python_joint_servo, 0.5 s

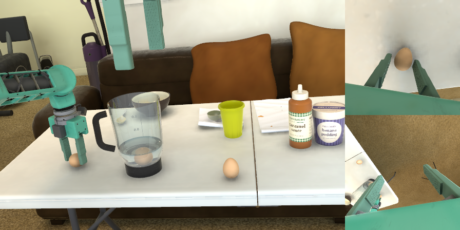R joints -34 17 81 14 121 146 155, 470 77 427, 0 0 -100, 0 -100 0, 104. L joints 86 -45 37 86 28 -93 16, 20 494 19, 0 0 -100, 96 -28 0, 54. Torso joints 496. Base. Camera 698 -428 530, -34 88 -34, 94 32 -11
right.servo_j([-0.587, 0.289, 1.419, 0.248, 2.113, 2.556, 2.699])
right.gripper.move(0.104)
left.servo_j([1.495, -0.788, 0.646, 1.497, 0.486, -1.619, 0.277])
left.gripper.move(0.054)
torso.move(0.496)
base.move(0.000, 0.000, 0.000)

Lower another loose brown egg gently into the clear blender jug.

left.servo_j([1.496, -0.800, 0.654, 1.510, 0.492, -1.633, 0.278])
left.gripper.move(0.037)
